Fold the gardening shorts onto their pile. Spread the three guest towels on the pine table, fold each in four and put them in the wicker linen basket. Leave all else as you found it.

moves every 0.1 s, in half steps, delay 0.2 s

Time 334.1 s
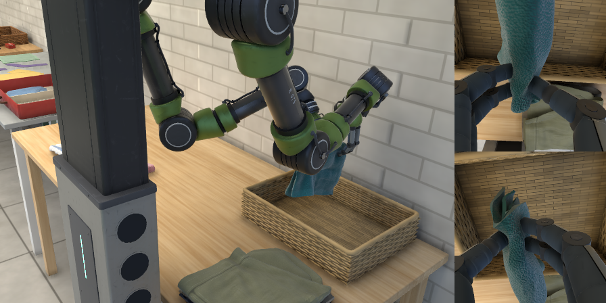C524 R587634559500600499562499421008t500472644i512497645m488498644e542598483 L556634535500600499561499421011t500506642i512477645m488478645e466609537

hold
hold
hold
hold
hold
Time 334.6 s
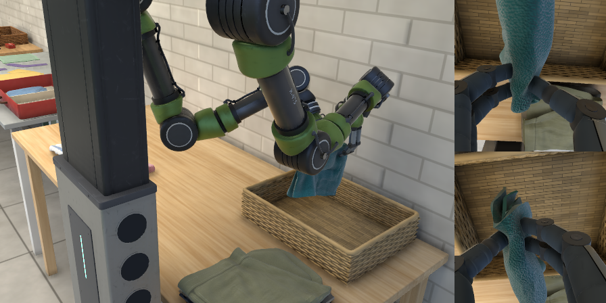C524 R588634558500600499561499421008t500472644i512497645m488498644e542598483 L557634535500600499561500421011t500506642i512477645m488478645e466608537

hold
hold
R500502500 L500502500
R500506500 L500508500
R500514500 L500514500
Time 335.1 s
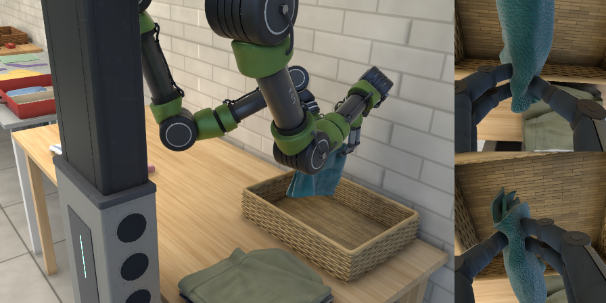C524 R588634559500600499562499421008t500472644i512497645m488498644e542598483 L557634535500600499561499421011t500506642i512477645m488478645e466608537

R500518500 L500518500
R502522499 L502522499500498500500
R502526499 L503526498
R503530498 L502530496
R503534498502498499500 L504532495
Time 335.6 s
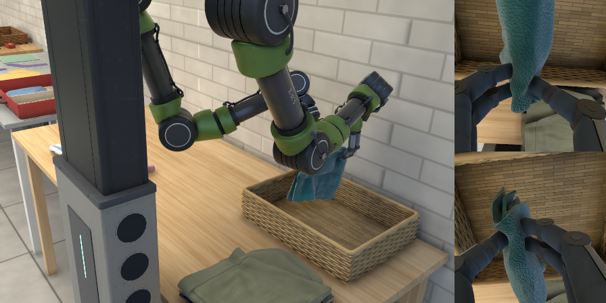C524 R589639559500600499562499421008t500472644i512497645m488498644e542598483 L558639535500600499562500421011t500506642i512477645m488478645e466609537

R505536497 L504536495502500499500
R505538497 L506538494
R505540497 L506540494502498499500
R504540495 L506540494
R504540492 L504540492
